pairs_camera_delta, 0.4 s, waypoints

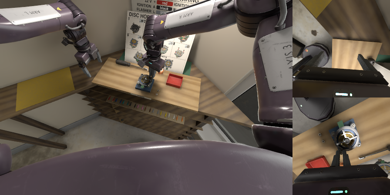R 35 -132 661, -1 50 86, -80 -52 29, 9. L -297 -173 651, 0 50 86, 31 -82 48, 110. Base. Camera 590, 0 -50 -86

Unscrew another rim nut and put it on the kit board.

R: position x=+5 y=-4 z=-16 rotation rx=-0.1 ry=+9.5 rz=+16.3 grip=-9 | L: position x=+0 y=+0 z=+0 | base forward=+0 left=+0 turn_left=+0.0
